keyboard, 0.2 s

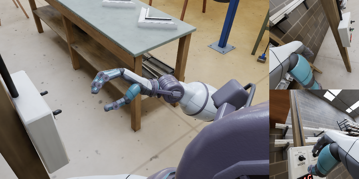R -100 501 523, -77 22 -60, -53 -74 41, 45, tips 21 26 153, 30 91 155, 6 91 154. L -43 318 79, 0 100 0, 99 0 -13, 119, tips 21 14 152, 30 -130 154, 6 -130 154. Camera 1785, 0 66 75, 100 0 0

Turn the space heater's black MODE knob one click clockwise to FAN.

R> a31 r7 s17 k4 j5
